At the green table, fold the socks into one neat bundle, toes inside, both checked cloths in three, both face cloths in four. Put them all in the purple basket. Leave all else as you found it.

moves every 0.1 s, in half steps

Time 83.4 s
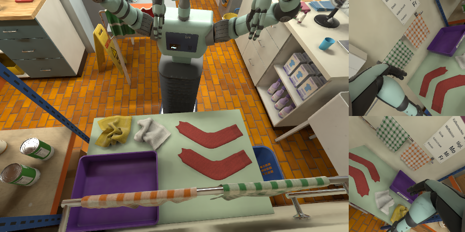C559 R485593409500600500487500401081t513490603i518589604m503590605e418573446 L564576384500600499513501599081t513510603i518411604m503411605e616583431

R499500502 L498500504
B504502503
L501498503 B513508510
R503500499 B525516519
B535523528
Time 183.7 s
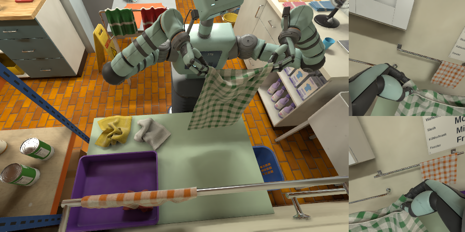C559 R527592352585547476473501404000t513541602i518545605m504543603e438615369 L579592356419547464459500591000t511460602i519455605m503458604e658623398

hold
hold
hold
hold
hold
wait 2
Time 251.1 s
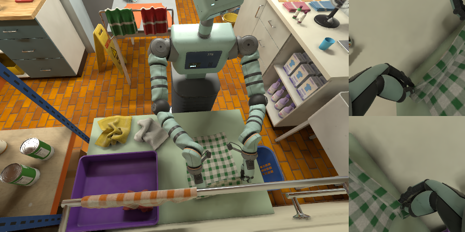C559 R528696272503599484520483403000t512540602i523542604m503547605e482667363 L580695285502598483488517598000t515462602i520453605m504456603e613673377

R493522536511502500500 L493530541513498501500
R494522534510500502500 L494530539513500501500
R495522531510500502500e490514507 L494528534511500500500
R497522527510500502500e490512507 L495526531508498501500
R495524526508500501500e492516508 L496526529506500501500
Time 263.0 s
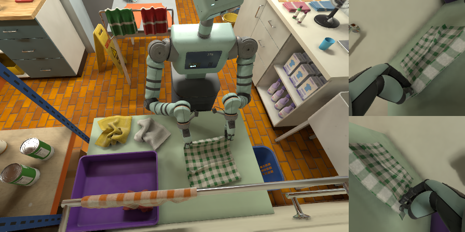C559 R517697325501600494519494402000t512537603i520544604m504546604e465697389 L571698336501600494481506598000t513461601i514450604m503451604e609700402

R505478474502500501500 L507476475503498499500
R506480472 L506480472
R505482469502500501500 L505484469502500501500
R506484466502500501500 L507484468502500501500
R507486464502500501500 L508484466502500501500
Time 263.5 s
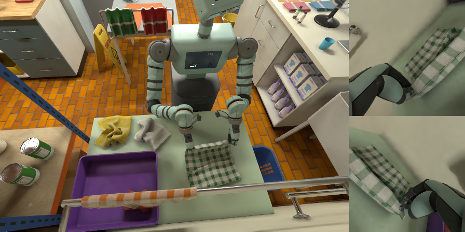C559 R519692316501600497519497402000t512537603i520544604m504546604e469692381 L573693328501600497480503598000t513461601i514450604m503451604e606696395

R507488464502500501500 L507488464502500501500
R507490464503500499500 L507492464502500501500
R507494464503500499500 L507494464502500501500e513474475
R507498464504500502500 L506498466502500501500e513474475
R507502464 L508502466504500502500
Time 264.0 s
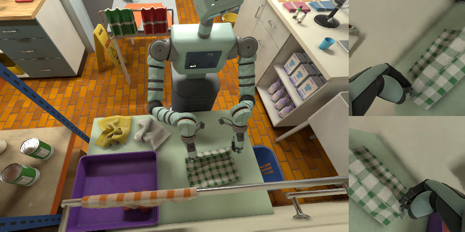C559 R521690305500600501519501402000t512537603i520544604m504546604e473685374 L575691317500600500480500598000t513461601i514450604m503451604e608689388

R507506464502500501500 L509506465504500502500
R507508464504500502500 L507506464504500502500
R506510466504500500500 L507510464
R506512466 L508514466502500501500
R507514468502500501500 L507514470504500502500
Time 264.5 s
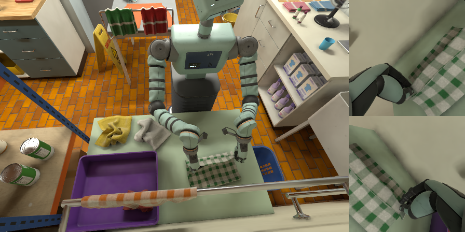C559 R523693295499600505519505402000t512537603i520544604m504546604e476678369 L577694307499600505480495598000t513461601i514450604m503451604e609683382

R506516472504500502500 L506514472504500502500
R505518474 L504516476502500501500
R504520476500500500500 L505520478
R503522479 L504522480500500500500
R504524480500500500500 L504524480502500501500
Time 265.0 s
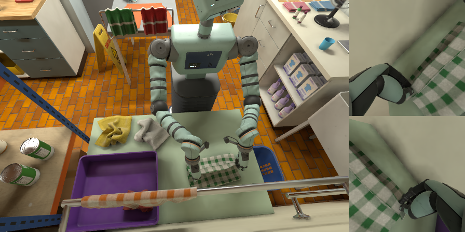C559 R524699287498600508519508402000t512537603i520544604m504546604e480673365 L578699299499600508480492598000t513461601i514450604m503451604e609679379

R504528480502500501500 L504526482502500501500
R503532484 L505530483
R502532486500500500500 L505532485500500500500
R503532488501500498500 L503530488502500501500
R501520494 L502518496
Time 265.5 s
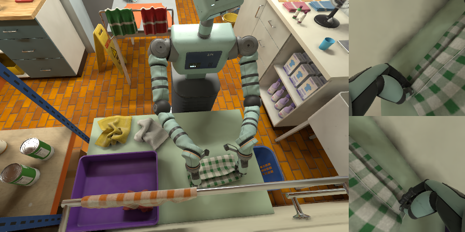C559 R525708282498600510519510402000t512537603i520544604m504546604e484670364 L579708294498599510481490598000t513461601i514450604m503451604e608677378

R500504500500500500500 L500506500
L499500502
hold
Lt503484492i502515494m501506498
R499498502497500501500t503516493i496489495m500495498 L499498502498500499500t503486494i503514495m501505498
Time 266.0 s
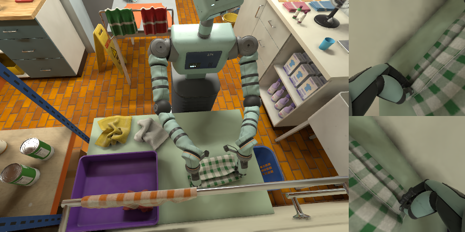C559 R525709282498600510519510402000t512537603i520544604m504546604e484669364 L579709294498599510481490598000t513461601i515450604m504451604e608678378

R499498502494500499500t501503499i497497499m500499500 L499498502494500499500t502488494i502513495
R499498502493500497500t501492502i498506501m500504501 L499498502492500499500t501492497i501510497m500503499
R499498502495500498500i500505501 L501498503494500499500t499504501i500503499m499499500
R500498500494500499500t502488501i500509500m500507501 L502498501494500499500t499512503i501497501m499496501
R500498500492500499500t501495500i500503500m500502500 L500496500494500499500t499512503m500497501
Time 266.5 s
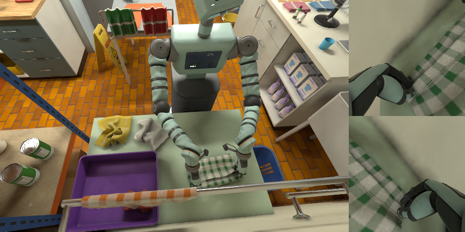C559 R525708281499600503520503402011t513527604i518551605m503552605e482672365 L579709294499600504481496598006t513468603i517450605m503449605e609679379

R500498500494500499500t500494500i500506500m500505500 L500496500495500498500t499513502i501493501m500494501
R500498500494500499500t500498500i500502500m500502500 L500498500493500497500t500505500i500497500m500498500
R501498498492500499500t500494500i500505500m500506500 L501500498492500499500t500506500i500495500m500495500
R501498498493500497500t500498500i500502500m500502500 L501498498494500499500t500501500i500499500m500499500
R501496498495500498500t500494500i500506500m500506500 L499498497494500499500t500506500i500494500m500494500
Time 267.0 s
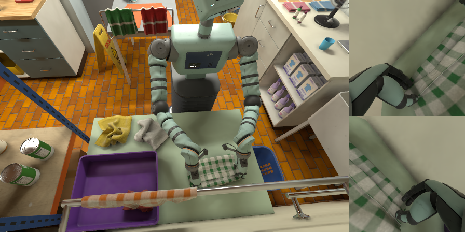C559 R525708280501600497519497402022t513522604i518556605m503556605e481674366 L580708292501600497480503598021t513478604i518444605m503444605e610680380

R502496496494500499500t500498500i500502500m500502500 L500498496492500499500t500502500i500498500m500498500
R502498496494500499500t500494500i500506500m500506500 L502498496492500499500t500506500i500494500m500494500
R502498496492500499500t500498500i500502500m500502500 L502498496494500499500t500502500i500498500m500498500
R500498496492500499500t500493500i500506500m500506500 L502498496494500499500t500507500i500494500m500494500
R500498496494500499500t500498500i500502500m500502500 L502496495494500499500t500502500i500498500m500499500
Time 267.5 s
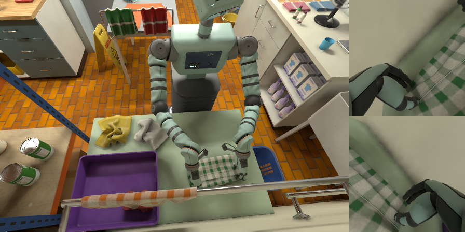C559 R526708278502600490519490402034t513516604i518563605m503563605e480675367 L580708291501600491481509598034t512484604i518437606m503437605e611681381

R501498492492500499500t500494500i500505500m500506500 L501498492493500497500t500506500i500494500m500494500
R503498488492500499500t500498500i500502500m500502500 L503498488490500498500t500502500i500499500m500498500
R504500482492500499500t500494500i500505500m500505500 L505498483490500498500t500506500i500495500m500495500
R505498478490500498500t500498500i500502500m500501500 L506498476492500499500t500502500i500499500m500499500e502484490
R506496476490500498500t500495500i500505500m500505500 L504498476492500499500t500505500i500495500m500495500
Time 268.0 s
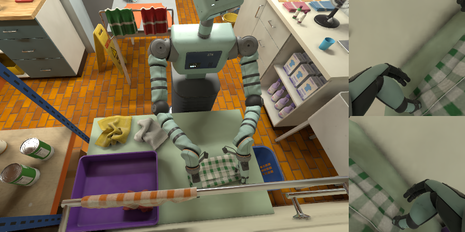C559 R527708273503598482519482403044t512511604i518568605m503568605e481673366 L581708285503598483481517597044t512489604i518433606m503432605e611679380

R505498478490500498500t500498500i500502500m500502500 L505498478490500498500t500502500i500498500m500498500
R503498484490500498500t500495500i500505500m500505500 L503496484490500498500t500505500i500495500m500495500
R502494490492500499500 L502496490492500499500
R500490496495500498500 L500490496494500499500
R501484498 L501484498
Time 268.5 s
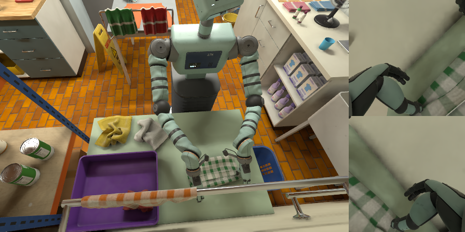C559 R528706268505597476519476405054t512506604i518573605m503573605e483671365 L582706281505597476481524595054t512494604i518428606m503427605e611677379

R500474500 L500474500
R499466502 L500466500
R499458502 L500458500
R499456502 L499458502
R501472503 L499472502
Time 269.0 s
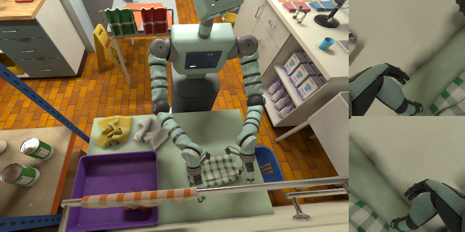C559 R528696268505597476519475405054t512506604i518573605m503573605e482669363 L582697280505597476481525595054t512494604i518427606m503427605e611675377

hold
hold
hold
R510502522 L486502516
R521504542 L473504527
R523504547497502501500e490532517 L470506528498502499500
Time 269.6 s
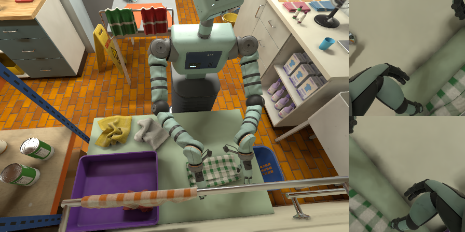C559 R529697271505597476519475405055t512506604i518573605m503573605e481672365 L580697282505597476481524595054t512494604i518427606m503427605e611677378

R522506545 L473506527
R520508539498500499500 L476510524498500499500
R520510535 L478510521e499510508
R516512529498500499500 L481512518498502499500
R512512523 L485512513
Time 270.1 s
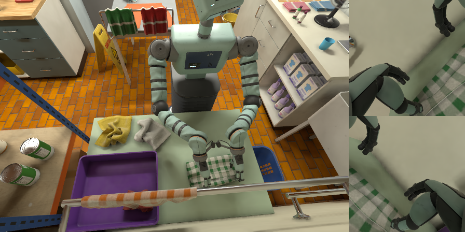C559 R536699282505596473518473405055t512506604i518573605m503573605e480680370 L573700289505596474482527595054t512494604i518427606m503427605e610681381

R508514517498502499500 L490512509
R508514512 L490514507498500499500
R506518507 L494518504
R504520502 L497522501
R503524499 L498526499
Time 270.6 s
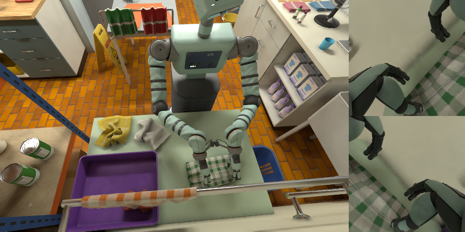C559 R537704285507596473518472406055t512506604i518573605m503573605e479683372 L571705290503596472485528595054t512494604i518427606m503427605e611683383

R503526499 L499526497
R504520500 L499520497
R503514497 L499514497
R503506493 L499508493
R504502486 L499502487
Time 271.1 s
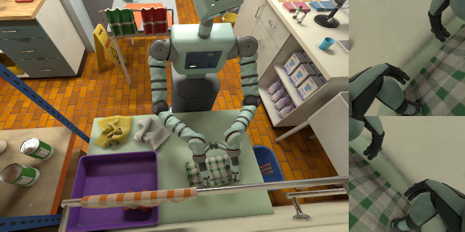C559 R537710283507596473518472406055t512506604i518573605m503573605e480683372 L571710289503596472485528595054t512494604i518427606m503427605e610684383

R506498481 L501500478
R508498477 L502498475
R510498474 L503498473
R508498473 L503498473
R507496475 L502496475
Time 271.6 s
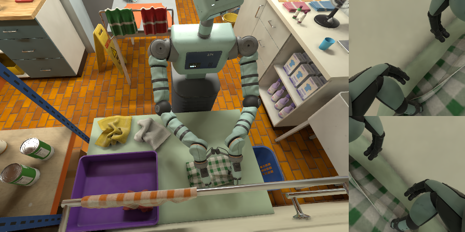C559 R538710276507596473519472406055t512506604i518573605m503573605e485677368 L573710282503596473485527595054t512494604i518427606m503427605e608679379

R507496475 L502494475499494497500
R507496475 L503496473
R507496475 L503494473
R507494475 L505494474
R505494478 L503494477
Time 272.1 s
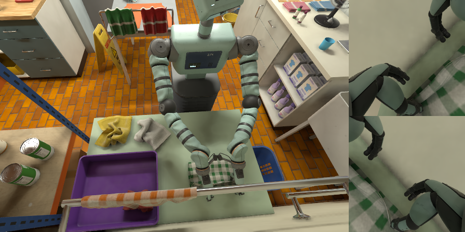C559 R540709269507596473519473406055t512506604i518573605m503573605e492669364 L574710274503596472485528595054t512494604i518427606m503427605e604673375

R505494483 L502492481
R504492486 L502490486
R503486493 L500486491
R502478496 L498480495
R501470498 L499470497
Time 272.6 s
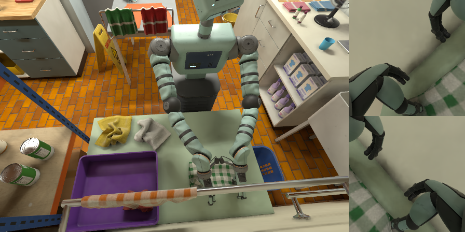C559 R541707265507596473519472406055t512506604i518573605m503573605e496662363 L575707271503596472485528595054t512494604i518427606m503427605e602670372

R501462498 L499462497
R501456498 L498456499
R502456501 L498456499e496476489
R501472503 L497472501
L497488501
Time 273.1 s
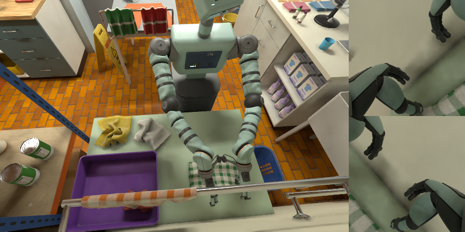C559 R540697264507596473519472406055t512506604i518573605m503573605e494660362 L575698270503596472485528595054t512494604i518427606m503427605e603666371

R502496501
hold
hold
R489502515507508505500 L502502514508498497500
R474508528513510506500 L507508525516500498500
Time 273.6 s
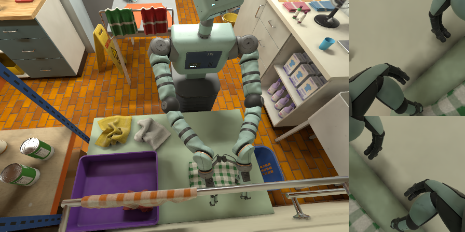C559 R540698266506597475518475405055t512506604i518573605m503573605e494661362 L575698271503597474485526595054t512494604i518427606m503427605e603666371

R467510529515510505500 L510510526518502499500
R467510529515510505500 L510508526517506501500
R467510529518508504500 L510508526517506501500
R467510529518508504500i500499500e478512501 L510510526517506501500
R467510529516508503500e479512502 L508510526516506503500
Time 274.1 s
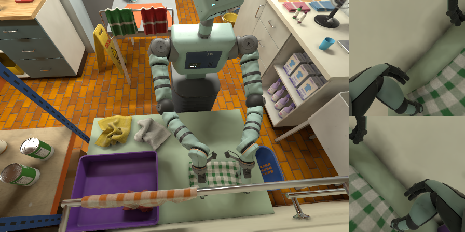C559 R531701274502600490510490401055t512506604i518573605m503573605e487667363 L578701278502600490490510599054t512494604i518427606m503427605e606668372

R470510528516506503500 L509508524516506503500
R481504518 L506504516
hold
R499498502502500501500 L501498503502500501500
hold
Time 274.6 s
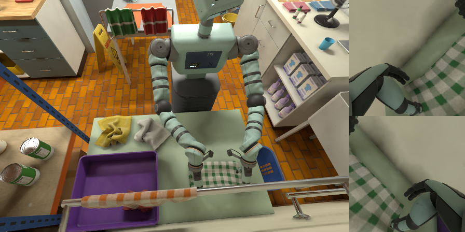C559 R527702278500600498508498400055t512505604i518572605m503573605e485669364 L579703282500600498492502600054t512494604i518427606m503427605e608669373

hold
R499512513 L505512504
R497526521 L509524509
R498528514 L508526508
R499524506 L503524503
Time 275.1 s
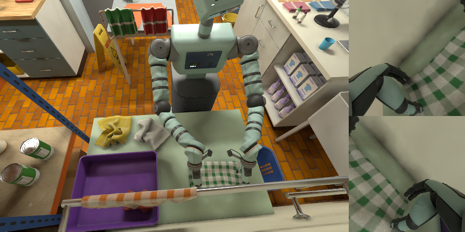C559 R526707280500600498508498400055t512505604i518572605m503573605e484673366 L580707282500600498492502600054t512494604i518427606m503427605e609671374

R499522502 L501522503
R499520502 L499520502
R499514502 L499516502
R499510502 L499510502
R499508502 L501508503
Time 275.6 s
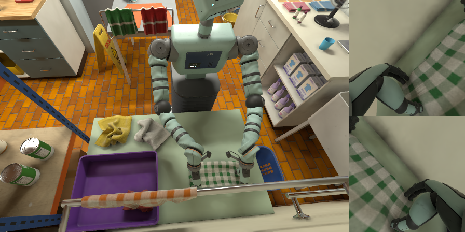C559 R526712280500600498508498400055t512505604i518572605m503573605e484674367 L581712282500600498493502600054t512494604i518427606m503427605e608672375

R499506502t500502500i500498500m500498500 L499506502t500498500i500502500m500502500
Rt500506500i500497500 Lt501495500
Rt501514500i500492500m500496500 Lt501488500i500506500m500504500
Rt501522497i499487499m500492499 L499500502498500499500t502479498i499512499m500507499
R499500502498500499500t502525495i499484497m500490498 Lt502473494i499517497m500510498
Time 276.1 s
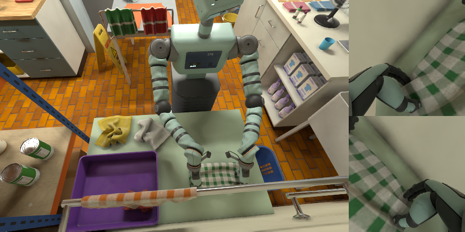C559 R526713280500600498508498400038t513517604i518565605m503569605e484674367 L580713282500600498493502600040t513485604i518433605m503431605e608672375

Rt501518496i500488498m500490499 Li500515497m500510498
Rt500507499m500493500 Lt500490497i500508498m500507499
Rt500497501i500501500m500497500 Lt499502501i500500501m500503500
Rt499489503i500506502m500501501 Lt499512504i500494502m500499501
Rt499484503i500509502m500504501 L501500503t499517504i500491502m500496502
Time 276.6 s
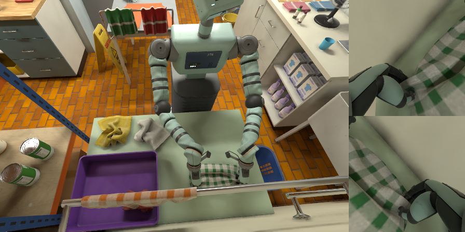C559 R526713280500600497508497400016t514529602i517556604m503560604e484675367 L580713282500600498492502600015t513470601i517444604m503440604e608673375

R499500502498500499500t499489502i500506501m500502501 L501500503498500499500t499513503i500495501m500498501
Lt499508502i500497501
Rt500499501i500498500m500498500 Lt500502501i500501500m500502500
Rt500503500m500499500 Lt500497500m500501500
Rt501509498i500495499m500498499 Lt501491499i500505499m500502500
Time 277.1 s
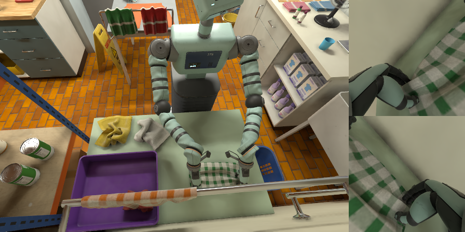C559 R526713280501600497508497400027t513521604i517559605m503561605e483675367 L581713283501600497492503600027t513480604i517440605m503439605e608673375

Rt501517496i500490498m500495499 L499502502497500501500t501485496i500509498m500504499
Rt502523492i500486496m500493498 Lt502478493i500513496m500507498
R501500503497500501500t502521492i500486496m500492498 Lt502479492i500514496m500508498
Rt502515494i499490497m501493498 Lt502485494i500511497m500507499
Rt501511496i499491497 Lt501488495
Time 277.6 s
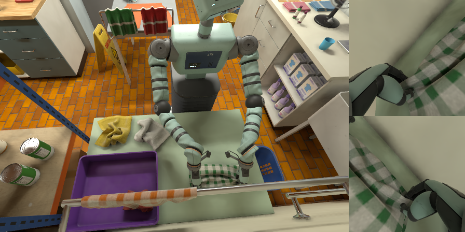C559 R526713280500600496508496400000t514538600i517550603m504552603e483676367 L580713282500600496492504600003t514464601i518450603m503447604e608673376

Rt501512495i499489496m500496499 Lt501487494i499511497m501505499
R499500502498500499500i500489496m500496499 L501500503498500499500t501486494m501506498
Rt502513494i500488496m500495499 Lt501485493i499512496
Ri500487496m500495499 Lt502484492i500513495m500506498
R499500502498500499500t502515493i499486495m500495499 L499500502498500499500t502483492i500514495m500506498
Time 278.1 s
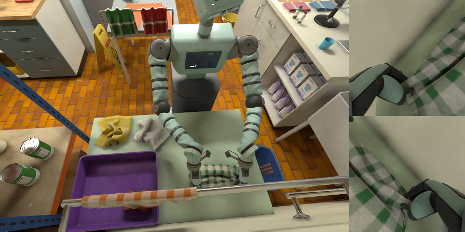C559 R526713280501600495508494400000t514538601i518550604m504550603e483676368 L581713282501600495492505600001t514464601i517450604m504449604e609674376

Rt502516492i499485494m500494498 Lt502482491
Rt502517492m500494498 L499500502497500501500i499514494m500507498
R499500502497500501500i500485494 Lt502481491i499515494
L499500502498500499500
Rt503517491i501484493m501493497 Lm500507497
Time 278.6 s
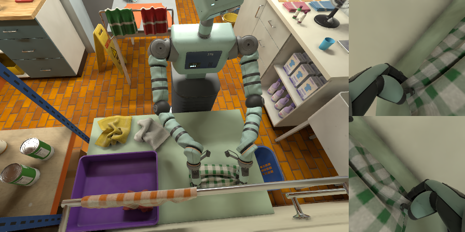C559 R526713280500600493508493401000t513538601i516550604m503550604e482677368 L580713282501600493493507599001t514464602i517450604m504450604e609674376

Rt503518491 Lt502480490i500516493
Lm500508497
hold
Ri497484493
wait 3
R501490503 L500492504
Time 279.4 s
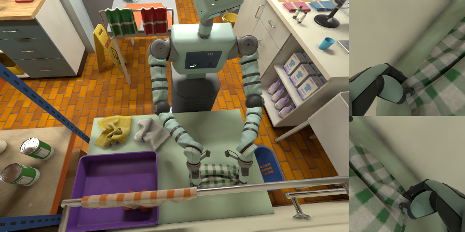C559 R526713280500600493508493401000t516538602i521549604m504549604e482677368 L580713283501600493493507599001t514463602i516450604m503450605e609674376

R500480504 L500482509
R499474506 L500474511
R499472508m500494498 L497472512
R500470511t500518490 L499470513
R500470511 L498470514
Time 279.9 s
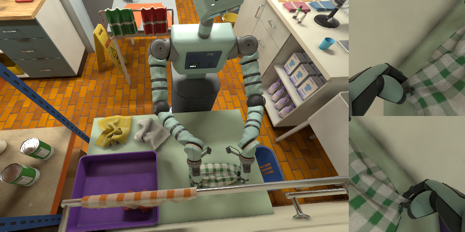C559 R526706282501600493508493401000t516538602i521549604m504547603e482677368 L580706285501600493492507599001t514463602i516450604m503450604e611675377

R500470511t500519490i496483493 L497470516e513494499
R499466513 L499466517e513494499
R497462516498500499500 L498462519
R494460519496500498500 L495460522497502501500
R492458523496498500500m500495498e484502502 L493456525496502500500
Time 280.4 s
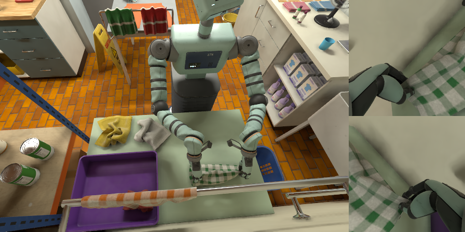C559 R525696286501600491508491401000t516538602i521549605m504546603e480678368 L580696290500600491493509599001t514463602i516450604m503450604e615675378

R492454527 L492454527496502498500
R489450530498498499500 L488452527498502499500
R488450532496498498500t500520490 L487450529498502499500
R486452531 L485452533496502498500
R486452531497498501500 L485454533496502500500
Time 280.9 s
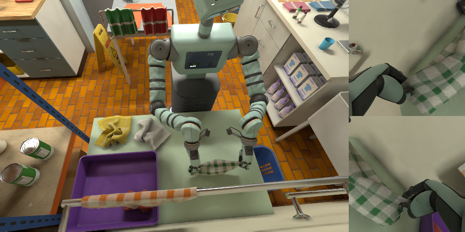C559 R522682294502599488510487401000t516539602i521549605m503546604e477679370 L576682298501599487495513599001t514463602i516450604m503450604e616675379

R486456531497498501500t500520489i495482492m501495497 L485456528497502501500
R484460530497498501500 L483460528498502499500
R482464527m500494497 L482462527498502499500
R481468524498500499500i492485493 L481466524
R479468523t500521489 L479468523498502499500
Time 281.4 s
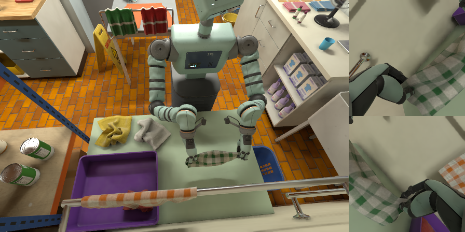C559 R517672301502599485511485402000t514539602i521548605m503545603e476681371 L572672305500599485496515599001t514463602i516450604m503450604e614675378

R476468524500498500500i493484493 L474468524
R474470524i497482492m501495498 L472470523
R471472522499498502500 L471470522500502500500
R467472520i498481491e487498499 L468472523498502499500
R466474522498500499500 L464474521
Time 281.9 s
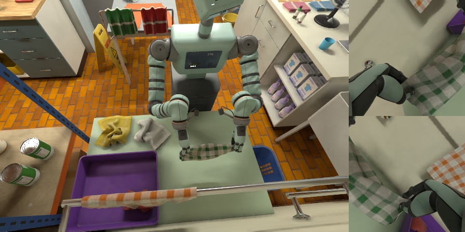C559 R509664307502599484513484402000t515539602i522549605m503545603e474681371 L564664311501599484498516599001t514463602i516450604m503450605e607674376

R464476521498500499500 L462476521498502499500
R461478520499498502500i494482492 L462476521
R461478520 L461478520e474488490
R463480519500498500500 L461482518499502502500e485484489
R477488512 L477488512e494488493
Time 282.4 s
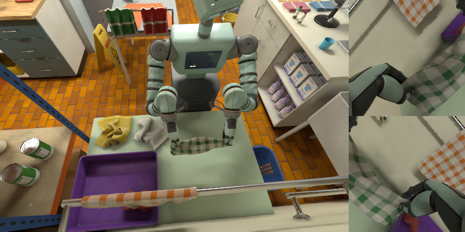C559 R499658312503598483514482403000t515539602i522548605m503545603e471682372 L553658315500598483500517598000t514463602i516450604m503450605e600671373

Rm501494497 L495496507500500500500
hold
hold
hold
hold
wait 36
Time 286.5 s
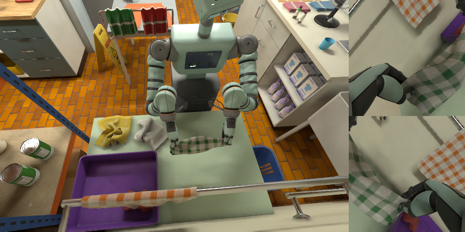C559 R499658312503598483514483403000t515539602i522548605m504545603e471682372 L553658316500598483499517598000t514463602i516450604m503450605e599670373

B500498500
B501491500
B503480500
B504468500
B505457500
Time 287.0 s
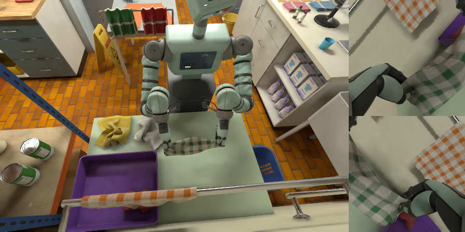C559 R489658309502599483514483403000t515539602i522548605m504545603e463681370 L543658313500598483499517598000t514463602i516450604m503450605e591670371

B506449500
R495500502 B506443500
R499500502498500499500 B507439500
B507438500
B507439500
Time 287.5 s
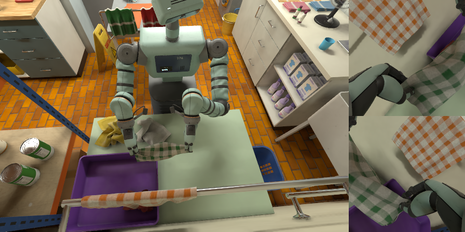C559 R455658303503598482514482403000t515539602i522548605m504545603e431682364 L510658307500599483499517598000t514463602i516450604m503450605e560670365

B507442499
B506448499
B505456500
B504466500
B503477500
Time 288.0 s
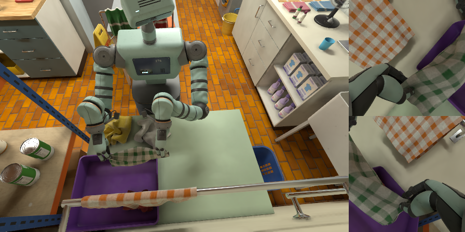C559 R430659298503598482514482403000t515539602i522548605m504545603e405682359 L484658303500599483499517598000t514463602i516450604m503450605e533670360

B501488500
hold
hold
hold
L497500501
